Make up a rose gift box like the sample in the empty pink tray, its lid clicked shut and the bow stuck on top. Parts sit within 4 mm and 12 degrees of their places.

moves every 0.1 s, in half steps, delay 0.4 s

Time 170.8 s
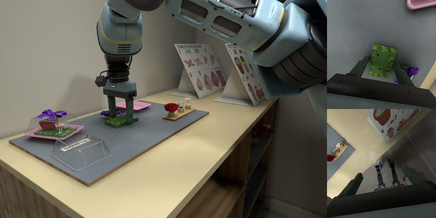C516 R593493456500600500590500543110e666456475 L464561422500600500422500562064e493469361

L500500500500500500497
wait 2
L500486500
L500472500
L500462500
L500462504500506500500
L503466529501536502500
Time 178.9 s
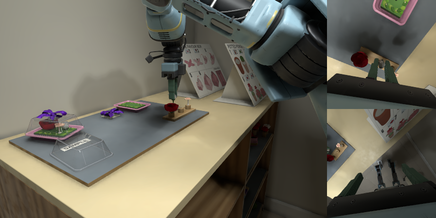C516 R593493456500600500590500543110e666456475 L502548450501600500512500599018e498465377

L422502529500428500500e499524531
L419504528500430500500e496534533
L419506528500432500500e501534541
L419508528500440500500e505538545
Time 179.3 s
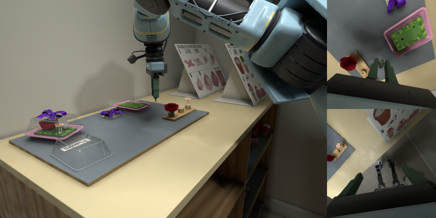C516 R593493456500600500590500543110e666456475 L487548454501600500463500593018e498469382

L424508528500454500500e506548547
L440510521500472500500e506546538
L460512511
L480506505
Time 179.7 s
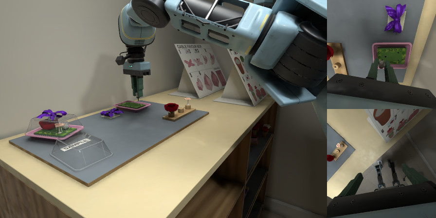C516 R593493456500600500590500543110e666456475 L470549460501600500423501564018e498477391

hold
hold
hold
hold
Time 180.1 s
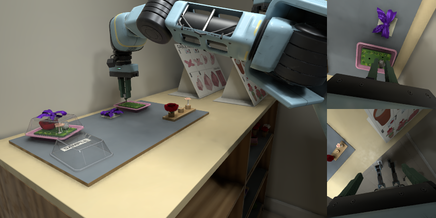C516 R593493456500600500590500543110e666456475 L461551463501600500415501553018e499485397

L500502500499500503500
L500508500499498503500
L498510501
L499512498500498500500
L500512500
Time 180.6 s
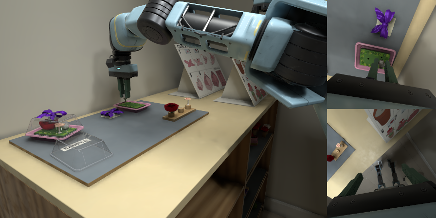C516 R593493456500600500590500543110e666456475 L461551463501600500416500554018e499484397

L500512500
L500512500
L500512500
L499512498
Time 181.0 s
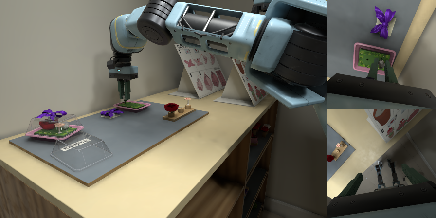C516 R593493456500600500590500543110e666456475 L461553463500600500415500552018e499485397

L500510500
L500506500
hold
hold
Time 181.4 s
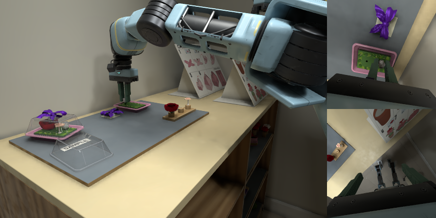C516 R593493456500600500590500543110e666456475 L461555463500600500415500552018e498486398

L500500500500500500514
L500498500
L500486500
L500474500
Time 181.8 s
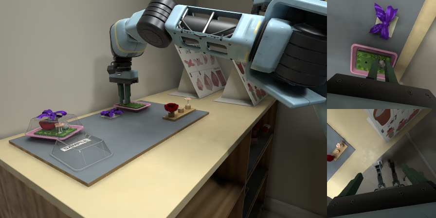C516 R593493456500600500590500543110e666456475 L461556463500600500415500552018e498487398

L500468500
L506470499500506500506
L539476496500536500500
L573484490500568500500
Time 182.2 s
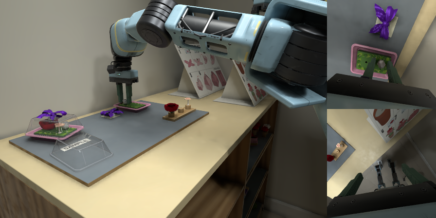C516 R593493456500600500590500543110e666456475 L461554463500600500415500552032e499485397

L586486489500580500500
L586488489500578500500
L586490489500576500500e494482469
L587492491500576500500e495488475
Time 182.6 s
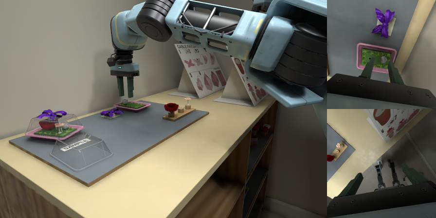C516 R593493457500600500590500543110e666456475 L466549463500600500426500567038e498479392

L587494491500576500500
L591496489500574500500
L592496488500572500500
L592496488499568498500
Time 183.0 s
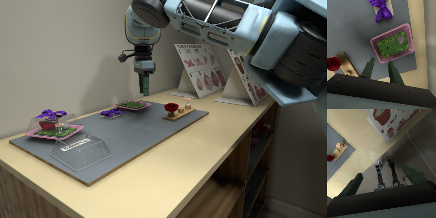C516 R593493457500600500590500543110e666456475 L485547461499600500476500597038e497475386

L592500488499560498500
L589502490500548500500
L569506492500528500500
L545506495499510498500
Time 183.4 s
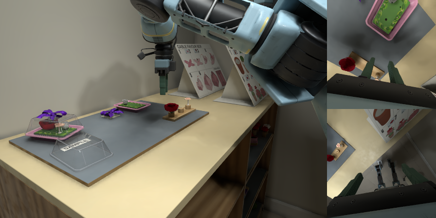C516 R593493456500600500590500543110e666456475 L505546458499600500531500595038e497472384

L521506497
hold
L500500500500500500500
hold
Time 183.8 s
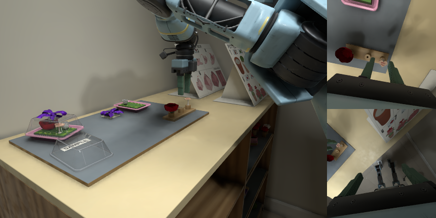C516 R594493456500600500590500543110e666456475 L522546457499600500558500582038e499469387

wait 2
L497510502e494512501
L497518502
L497522502501500497500
L498520501
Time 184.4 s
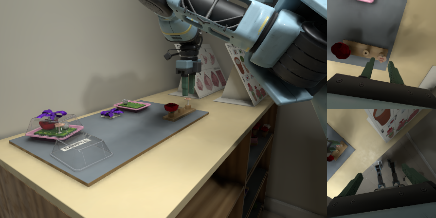C516 R593493456500600500590500543110e666456475 L523547456500600500558500582038e500469387

L499516498
L502512499
L500508500
hold
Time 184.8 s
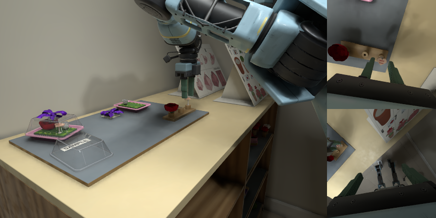C516 R593493457500600500590500543110e666456475 L523550457501600500558500582038e498472387

hold
L500500500500500500488
hold
hold
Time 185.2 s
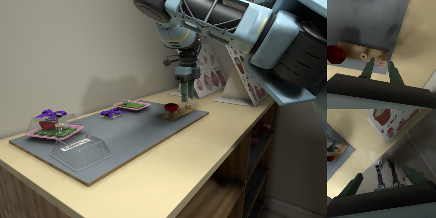C516 R593493456500600500590500543110e666456475 L523553457501600500558499582038e498473388

hold
hold
hold
L500486500499500503500
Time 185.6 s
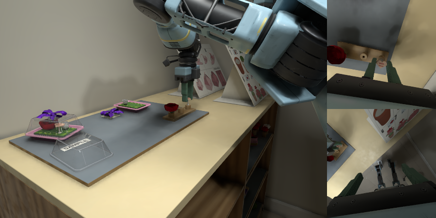C516 R593493456500600500590500543110e666456475 L523553457501600500558499582029e498473388

L500472500
L500468500
L494474501500494500500
L461482509500462500500
L428488516500428500500
L414494520500418500500
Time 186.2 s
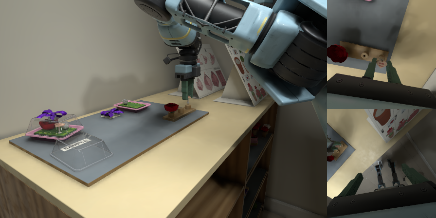C516 R593493456500600500590500543110e666456475 L523548457500600500558500582029e499471387

L417496520499420498500
L420496518500424500500e500508507
L420496518500426500500e499512510
L418498518500426500500e495522512
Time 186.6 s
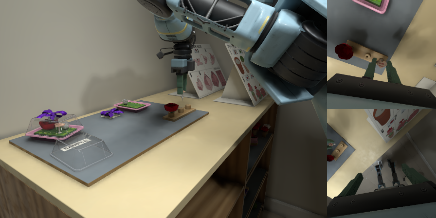C516 R593493456500600500590500543110e666456475 L510545459500600500519500598029e499470386

L416500519500426500500e496528521
L413502521500428500500e501528525
L413502521500432500500e507526535
L413504521501440502500e511528542
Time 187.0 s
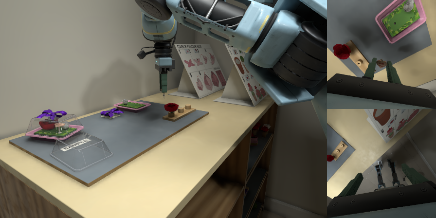C516 R593493456500600500590500543110e666456475 L495544463500600500469500595029e499473388

L416506519499452503500e515536549
L436508514500472500500
L458510511
L480506505501500502500
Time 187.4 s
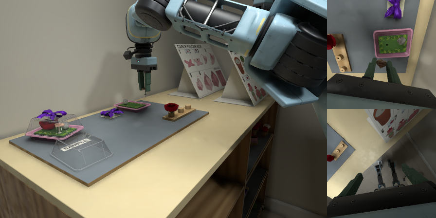C516 R593493456500600500590500543110e666456475 L474545467500600500422500562029e500479396

hold
L500498500
hold
hold
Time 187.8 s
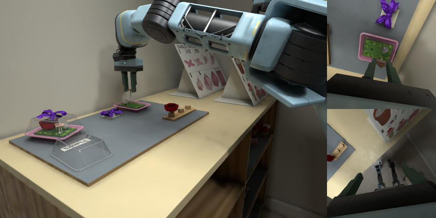C516 R593493457500600500590500543110e666456475 L464546469501600500415500552029e502486403

L498504501
L498508501
L500510500
L500510500
L499512498
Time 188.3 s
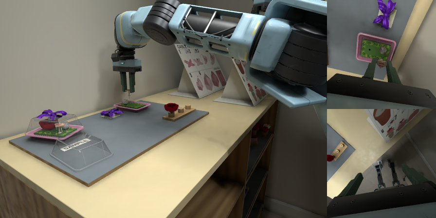C516 R593493456500600500590500543110e666456475 L464546469500600500415500552029e502485403

L499512498
L500512500
L500512500
L500512500
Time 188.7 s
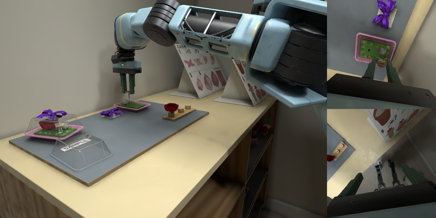C516 R593493456500600500590500543110e666456475 L463549469500600500415500552029e502486403

L500512500
L500512500
L500510500
L500510500
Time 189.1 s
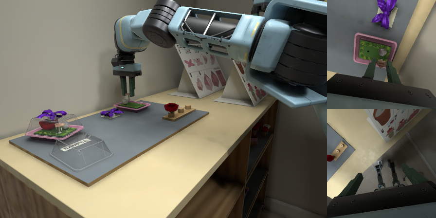C516 R593493456500600500590500543110e666456475 L463551469500600500415500552029e501487403

L500508500
hold
hold
L500500500500500500507
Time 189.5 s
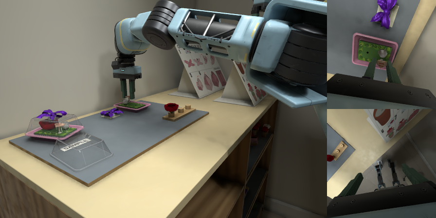C516 R593493456500600500590500543110e666456475 L463553469500600500415500552029e501488403

hold
L498488501
L498476501
L501470502
